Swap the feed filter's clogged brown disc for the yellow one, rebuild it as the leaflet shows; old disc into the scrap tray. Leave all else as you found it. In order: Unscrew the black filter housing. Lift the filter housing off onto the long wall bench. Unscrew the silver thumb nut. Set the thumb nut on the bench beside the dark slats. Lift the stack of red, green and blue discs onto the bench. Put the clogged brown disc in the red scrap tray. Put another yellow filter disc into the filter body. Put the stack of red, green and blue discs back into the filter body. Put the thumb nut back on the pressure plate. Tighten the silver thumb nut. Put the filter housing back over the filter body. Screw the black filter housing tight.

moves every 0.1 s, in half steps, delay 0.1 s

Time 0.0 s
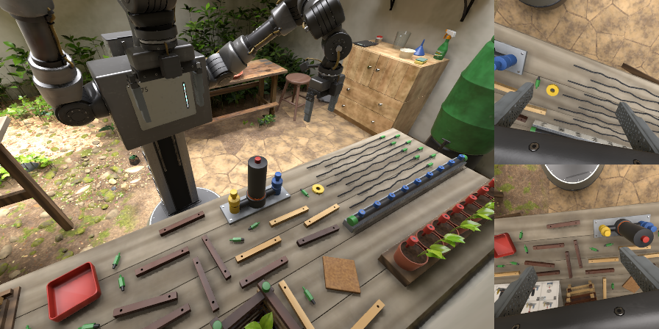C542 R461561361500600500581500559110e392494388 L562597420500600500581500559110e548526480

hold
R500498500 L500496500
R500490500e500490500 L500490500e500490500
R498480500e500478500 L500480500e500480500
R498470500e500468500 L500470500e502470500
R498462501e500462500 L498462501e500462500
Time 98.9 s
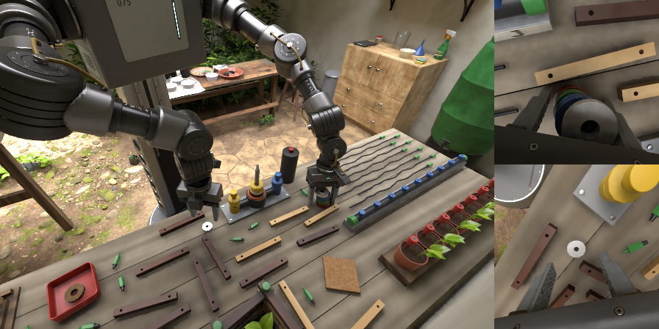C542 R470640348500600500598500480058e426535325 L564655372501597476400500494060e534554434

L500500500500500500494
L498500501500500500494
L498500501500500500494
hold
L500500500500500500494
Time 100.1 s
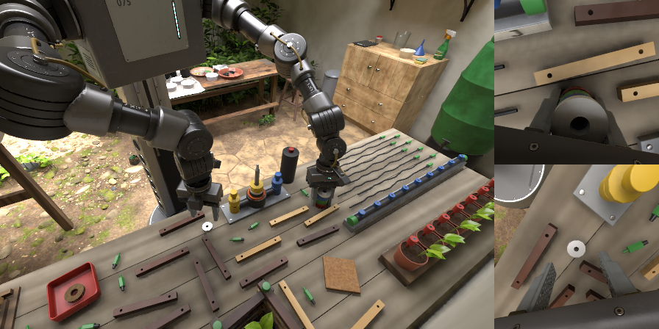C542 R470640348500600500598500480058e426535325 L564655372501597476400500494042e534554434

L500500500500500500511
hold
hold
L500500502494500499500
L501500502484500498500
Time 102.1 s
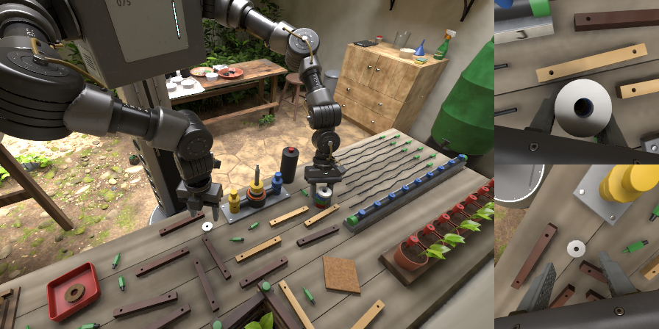C542 R470640348500600500598500480058e426535325 L564655372503591458400500494042e545554449

hold
L500486500
L500468500
L500446500
L498432501
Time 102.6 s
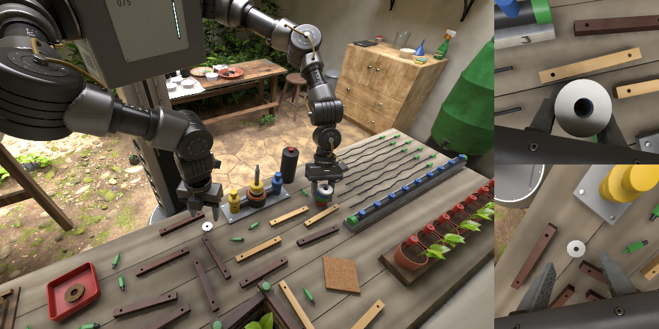C542 R470641348500600500598500480058e426535325 L564651372503591458400500494041e546551450

L487420501500502500500
L473416500500506502500
L454424502501510502500
L438436502502512500500
L428442502500512500500
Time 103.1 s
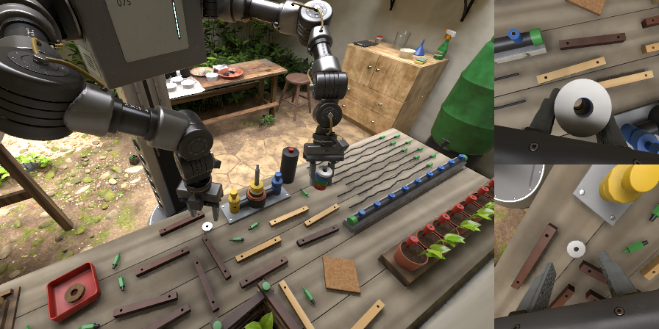C542 R470640348500600500598500480058e426535325 L557630372500591458400500499041e553536455

L425444503500512500500e504452499
L423446503502514500500e500456498
L421448502501516502500e499462494
Re500502500 L419452502500516502500e496466491
L417456503500514500500
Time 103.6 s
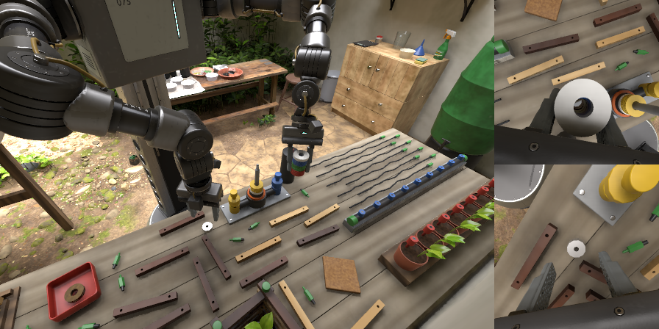C542 R470641348500600500598500480058e426535325 L537616373495591458401500511041e554525455

L415462503500514500500
L415468503502516500500
L418474501502516500500
L430480502500514500500
L448494502500510502500
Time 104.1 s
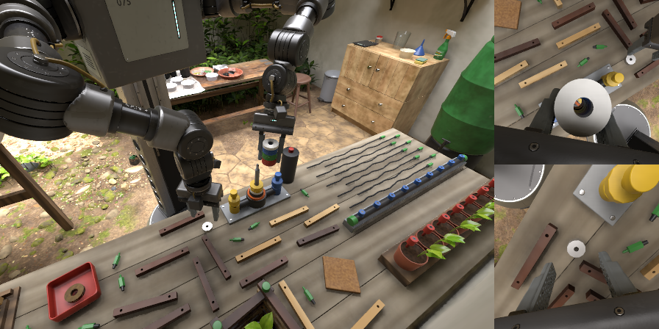C542 R470640348500600500598500480058e426535325 L515607373490591459403501525041e551518450

L469506503500506502500
L484518500
L494526501
L500526500
L500520500
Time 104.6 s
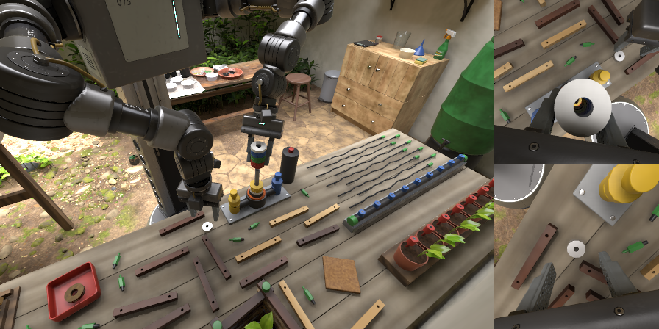C542 R470640348500600500598500480058e426535325 L508610373488591459404500529041e549520447

L500512500
hold
hold
hold
R500514500 L501508502
R498530500500500500493 L501516502
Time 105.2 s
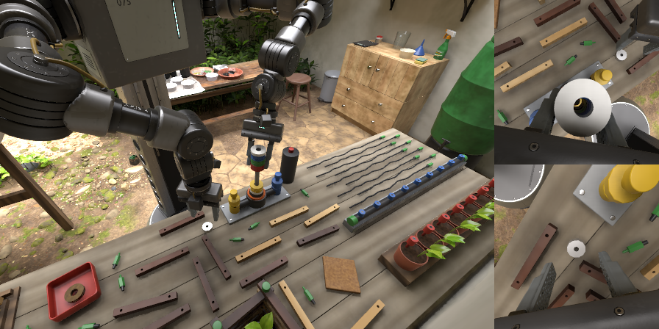C542 R470640348500600500598500480058e426535325 L508613373488591459404500529041e549522447

R498542500 L500524502
R500546500 L498526501e497512495
R500544500 L500530502
R500536500 L500532500
R500528500 L500534500
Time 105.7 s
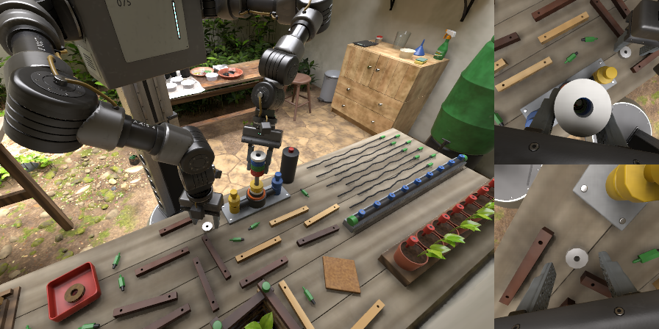C542 R470651348500600500598500480058e427543327 L508619373488591459404500529041e549526446

R500520502 L501538502
R500510502500500500497 L501536502
L501532502
L501526502
L501520502
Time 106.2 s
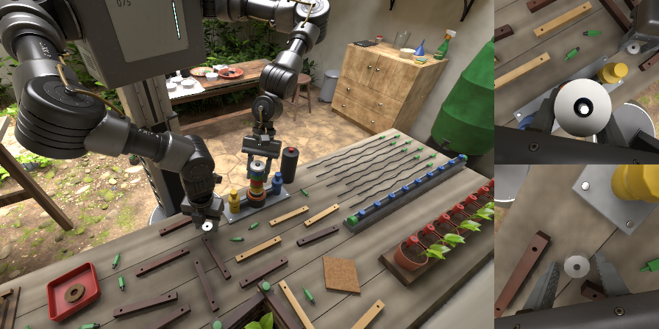C542 R470656348500600500598500480048e428546328 L508628373487590459404500529042e548533445

L501510502
hold
hold
R500500500500500500493
hold
hold
